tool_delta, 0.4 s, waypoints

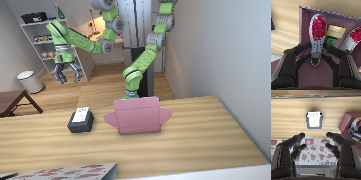R -394 379 577, 2 93 -38, 100 0 6, 58, tips 19 -37 147, 18 37 147, -18 36 147, -18 -37 147. L -86 575 466, -18 98 -14, 96 20 19, 26, tips 18 24 146, 18 -18 145, -18 -19 146, -18 20 146. Base. Camera 683, -6 64 77, 100 9 0

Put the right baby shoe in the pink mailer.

R500501500500500500501t500499499i500500500m500500500r500500500 L503512559501500500486t500489497i500517493m500518493r500481493 B500500500
